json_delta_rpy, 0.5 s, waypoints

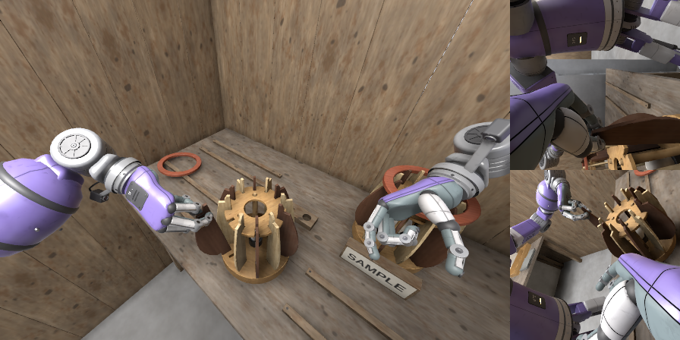R 265 -225 291, -88 38 -28, 47 75 -47, 47, tips 14 4 123, 15 89 123, 6 43 74, -10 40 66. L 385 87 245, 29 -74 -61, 91 41 -7, 1, tips 15 -39 125, 24 -55 126, 6 -56 125, -10 -43 56. Base. Camera 148 -4 558, 76 -4 -64, -5 -100 0

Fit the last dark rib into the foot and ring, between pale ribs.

{"right": {"position": {"x": -0.3, "y": 0.3, "z": 0.1}, "thumb": {"thumb_x": 0.0, "thumb_y": 0.0, "thumb_z": -0.9}, "index": {"index_x": 0.0, "index_y": -0.6, "index_z": -0.2}, "middle": {"middle_x": 0.0, "middle_y": -0.1, "middle_z": 0.0}, "ring": {"ring_x": 0.0, "ring_y": 0.0, "ring_z": -0.3}}, "left": {"position": {"x": 4.3, "y": -8.3, "z": -3.3}, "rotation": {"roll": 0.2, "pitch": 0.2, "yaw": 0.6}, "grip": 0.00, "thumb": {"thumb_x": 1.2, "thumb_y": -16.2, "thumb_z": -5.7}, "index": {"index_x": -2.1, "index_y": 8.1, "index_z": -2.8}, "middle": {"middle_x": -0.2, "middle_y": 6.4, "middle_z": -3.1}, "ring": {"ring_x": 0.0, "ring_y": 0.4, "ring_z": 0.3}}, "base": {"forward": 0.1, "left": 0.1, "turn_left": 0.0}}
